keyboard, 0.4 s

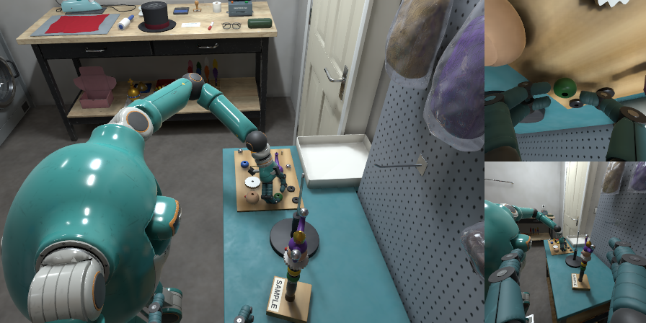R -72 523 254, 26 7 96, 96 -13 -25, 126, tips 0 -75 146, 12 74 147, -12 74 147. L 124 910 860, 36 91 -22, 51 0 86, 39, tips 0 28 130, 12 -27 131, -12 -28 131. Base. Camera 934, -1 65 76, 100 1 0

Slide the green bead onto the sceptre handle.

L> f9 x12 index 0 3 0 middle 0 6 0
